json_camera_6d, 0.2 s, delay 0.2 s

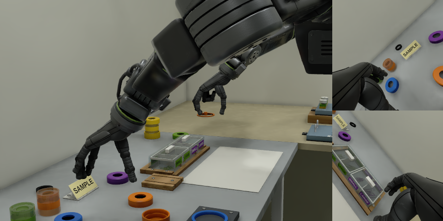R 130 1 1317, 3 98 21, -98 -1 21, 50, tips 13 8 104, 20 70 105, 6 71 105, -8 34 55, -18 33 50. L -108 121 854, 3 98 20, 92 5 -39, 81, tips 13 10 103, 18 -89 104, 3 -90 105, -11 -90 102, -24 -88 86. Camera 385, -3 -98 -20
{"right": {"position": [0.130, 0.001, 1.317], "rotation": [-0.205, 0.213, -0.955, -0.978, -0.011, 0.208], "gripper": 0.050, "thumb": [0.013, 0.008, 0.104], "index": [0.020, 0.070, 0.105], "middle": [0.006, 0.071, 0.105], "ring": [-0.008, 0.034, 0.055], "little": [-0.018, 0.033, 0.050]}, "left": {"position": [-0.108, 0.121, 0.854], "rotation": [0.388, -0.193, 0.901, 0.921, 0.051, -0.385], "gripper": 0.081, "thumb": [0.013, 0.010, 0.103], "index": [0.018, -0.089, 0.104], "middle": [0.003, -0.090, 0.105], "ring": [-0.011, -0.090, 0.102], "little": [-0.024, -0.088, 0.086]}}

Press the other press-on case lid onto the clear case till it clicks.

{"right": {"position": [0.145, -0.007, 1.322], "rotation": [-0.187, 0.210, -0.960, -0.981, 0.001, 0.192], "gripper": 0.050, "thumb": [0.013, 0.008, 0.104], "index": [0.020, 0.070, 0.105], "middle": [0.006, 0.071, 0.105], "ring": [-0.008, 0.034, 0.055], "little": [-0.018, 0.033, 0.049]}, "left": {"position": [-0.108, 0.121, 0.854], "rotation": [0.387, -0.193, 0.901, 0.921, 0.052, -0.385], "gripper": 0.081, "thumb": [0.013, 0.010, 0.103], "index": [0.018, -0.089, 0.104], "middle": [0.003, -0.090, 0.105], "ring": [-0.011, -0.090, 0.102], "little": [-0.024, -0.088, 0.086]}}
